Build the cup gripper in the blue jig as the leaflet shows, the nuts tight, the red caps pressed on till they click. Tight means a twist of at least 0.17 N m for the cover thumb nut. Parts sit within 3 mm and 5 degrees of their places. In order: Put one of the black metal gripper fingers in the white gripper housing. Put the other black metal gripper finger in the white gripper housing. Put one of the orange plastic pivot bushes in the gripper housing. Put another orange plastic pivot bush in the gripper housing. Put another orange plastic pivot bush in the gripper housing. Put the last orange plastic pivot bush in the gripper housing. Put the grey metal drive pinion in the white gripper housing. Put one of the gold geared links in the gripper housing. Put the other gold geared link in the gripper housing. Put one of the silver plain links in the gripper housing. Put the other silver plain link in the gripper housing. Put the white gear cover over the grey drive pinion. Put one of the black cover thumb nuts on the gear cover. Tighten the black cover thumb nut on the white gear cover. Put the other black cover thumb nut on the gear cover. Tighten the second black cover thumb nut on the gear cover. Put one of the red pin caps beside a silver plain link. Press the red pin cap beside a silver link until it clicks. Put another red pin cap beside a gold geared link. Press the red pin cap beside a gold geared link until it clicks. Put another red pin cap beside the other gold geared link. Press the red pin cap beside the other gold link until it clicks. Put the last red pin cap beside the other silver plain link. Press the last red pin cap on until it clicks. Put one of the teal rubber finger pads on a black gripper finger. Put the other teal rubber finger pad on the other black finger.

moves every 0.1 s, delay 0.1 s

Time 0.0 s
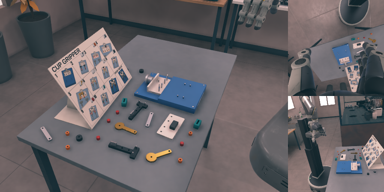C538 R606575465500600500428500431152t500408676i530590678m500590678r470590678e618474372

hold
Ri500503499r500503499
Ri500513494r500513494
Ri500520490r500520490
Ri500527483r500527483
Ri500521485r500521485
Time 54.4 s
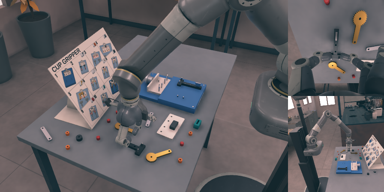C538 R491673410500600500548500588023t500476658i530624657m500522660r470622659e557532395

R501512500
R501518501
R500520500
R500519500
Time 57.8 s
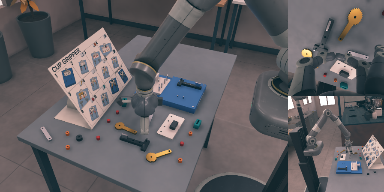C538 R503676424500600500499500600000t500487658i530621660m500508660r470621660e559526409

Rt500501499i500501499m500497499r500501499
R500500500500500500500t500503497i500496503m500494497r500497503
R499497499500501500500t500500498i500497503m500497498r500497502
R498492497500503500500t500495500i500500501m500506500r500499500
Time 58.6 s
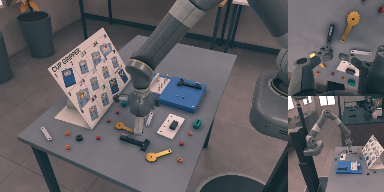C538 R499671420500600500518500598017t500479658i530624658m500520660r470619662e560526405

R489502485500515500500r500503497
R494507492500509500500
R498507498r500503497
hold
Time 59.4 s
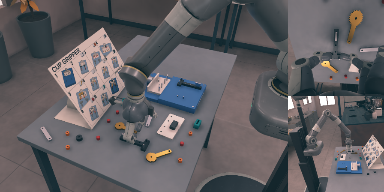C538 R496673414500600500538500593023t500476658i530624657m500522661r470619662e559529398

R501512500r500505496
R500518500
R500521500
R500518500r500502498
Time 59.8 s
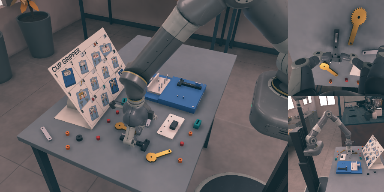C538 R496680414500600500538500593023t500476658i530624657m500522661r470623659e555534398

R500514500
R501509500
R501505500
R500502500
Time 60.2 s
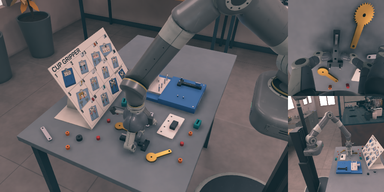C538 R496685414500600500538500593023t500476658i530624657m500522661r470623659e553536399

hold
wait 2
Rt500505500m500494500r500502498
R500501500
Rm500494500
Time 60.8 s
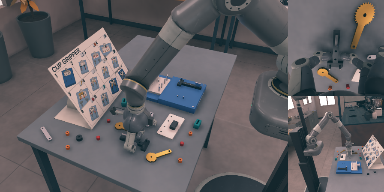C538 R496685414500600500538500593021t500477658i530624657m500521661r470623659e552536399

R500501500t500503500m500494499
Rt500498500m500499499
Rt500500499i500499501m500497498r500502498
Rt500502498i500495504m500494497r500498501
Rt500504497i500493506m500493496r500494505
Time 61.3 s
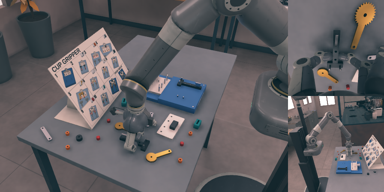C538 R496686414500600500538500593013t500479658i530624657m500516660r470622660e552537399

R501497500t500504498i500493506r500492506
R501494500t500505498i500492506m500493497r500492506
R500491500i500492506r500494505
R500488500i500492506r500497502
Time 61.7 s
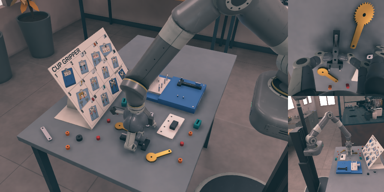C538 R496684414500600500537500593011t500480657i530616664m500514659r470612668e553536398

R501487501i500492505
R503487503i500494504r500498501
R506489508500498500500i500497502r500497502
R510493513500494499500i500497502r500496502
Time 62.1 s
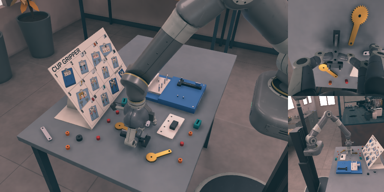C538 R496679414500600500538500593011t500480657i530606671m500515660r470608670e556532399

R511495516500489499500i500498501
R512496516500485500500
R514496517500479500500r500496502
R515496520500474500500i500498501r500495502
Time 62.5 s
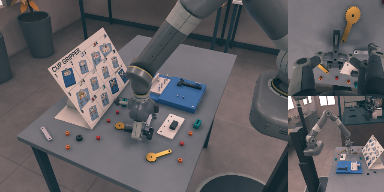C538 R502677422500600500518500598011t500480657i530604673m500515660r470604672e559527407

R517496522500471500500
R518496523500468500500i500498501r500496502
R518496522500466499500i500498501r500495502
R517497521500465499500
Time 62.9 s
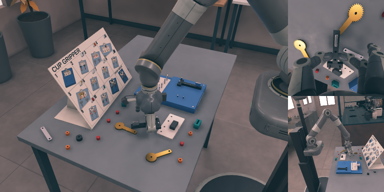C538 R509675432500600500472500596011t500480657i530602674m500515660r470598675e562523418

R516497521500466500500
R516497521500466500500i500498501
R516497520500466499500
R516497519500466499500
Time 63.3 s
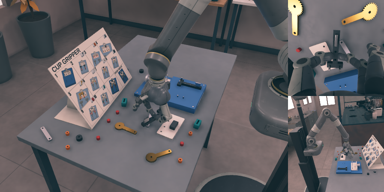C538 R515674440500600500431500572011t500480657i530601674m500515660r470594676e565520427

R515497519499466500500
R515497520499465500500
R516497520500465499500
R516498519500466499500
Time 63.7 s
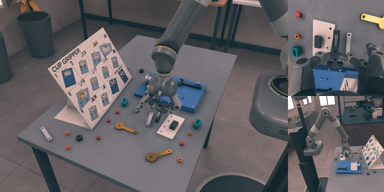C538 R523673450500600500402500520011t500480657i530600675m500515660r470594676e572518440

R516498519500466500500
R516497521500466500500
R517497522500466500500
R517498522500466500500
